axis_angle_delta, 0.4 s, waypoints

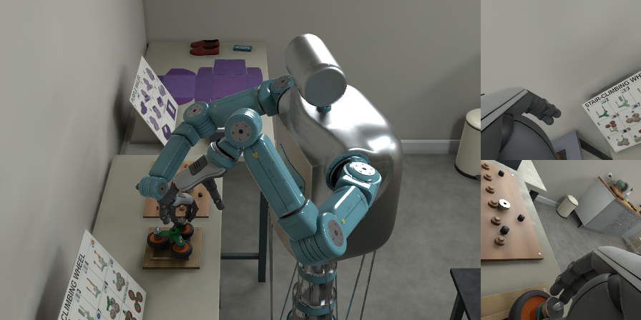R 385 -242 79, 0 -1 -100, -93 -37 0, 29, tips 15 25 124, 24 69 126, 6 68 126. L 464 327 593, 0 0 -100, -100 0 0, 96, tips 15 12 123, 21 -106 124, 4 -106 125. Base. Camera 668 1327 1437, -24 -78 -58, -96 29 0

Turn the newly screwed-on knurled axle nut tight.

right position: 0.0 0.1 -0.1; rotation: -0.16 -0.14 -0.98 0.2; gripper: 0.7; thumb: 0.0 0.6 0.0; index: 0.0 -0.7 0.0; middle: 0.0 -0.7 0.0
left position: 0.0 0.0 0.0
base: 0.0 0.0 0.0
